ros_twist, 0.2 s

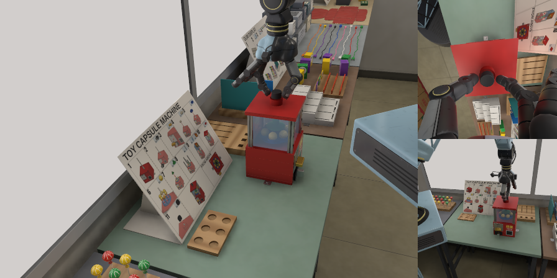R 616 162 294, 0 0 -100, 77 64 0, 37, tips 0 -31 176, 30 125 156, 0 29 178, -30 121 161. Camera -342 672 785, 82 -24 -52, -32 -94 -7

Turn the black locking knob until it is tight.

twist: {linear: {x: 0.000, y: -0.003, z: 0.000}, angular: {x: 0.03, y: 0.00, z: 1.87}}
gripper: {position: 0.037}
thumb: {thumb_x: 0.000, thumb_y: 0.000, thumb_z: 0.000}
index: {index_x: 0.000, index_y: 0.000, index_z: 0.000}
middle: {middle_x: 0.000, middle_y: 0.000, middle_z: 0.000}
ring: {ring_x: 0.000, ring_y: 0.000, ring_z: 0.000}
